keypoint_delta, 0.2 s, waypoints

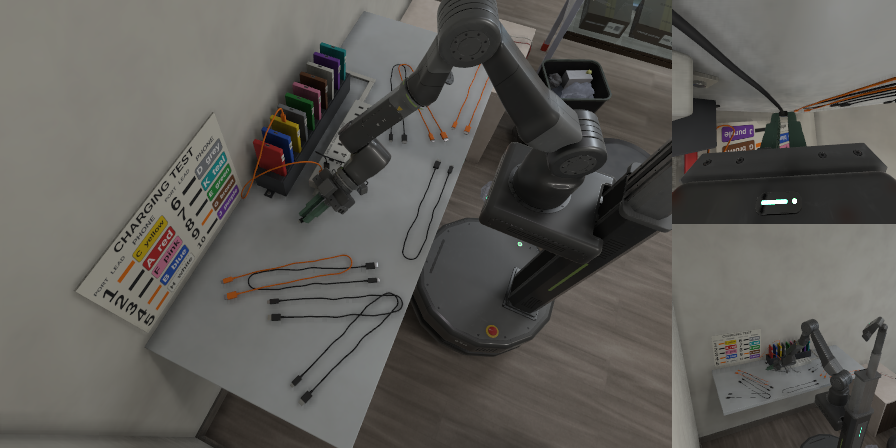R -74 949 512, -73 50 -46, 53 0 -85, 11. Base. Camera 991, 0 89 46, 100 0 0

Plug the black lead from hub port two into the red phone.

R534470497505500490494500508 B500500500
